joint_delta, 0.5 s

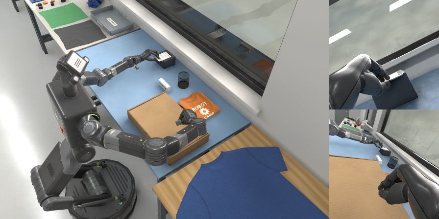R joints 114 59 -127 81 -12 56 111, 508 -261 172, -11 44 -89, 50 80 33, 0, tips 15 41 124, 21 51 126, 4 50 125, -12 51 122, -27 53 109. L joints 51 23 2 32 -55 33 77, 756 409 81, 82 -22 -53, -54 -2 -84, 2, tips 15 -38 125, 21 -53 126, 4 -56 125, -13 -56 122, -28 -52 109. Torso joints 262. Base. Camera -129 -1085 1385, 36 57 -74, 85 -53 1

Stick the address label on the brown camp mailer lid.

R500500500500500500500501t501503499i499497499m500499500r500501500l500500500 L501499499498499499501498t502485494i499509496m501507498r501504498l500501500 B500500500
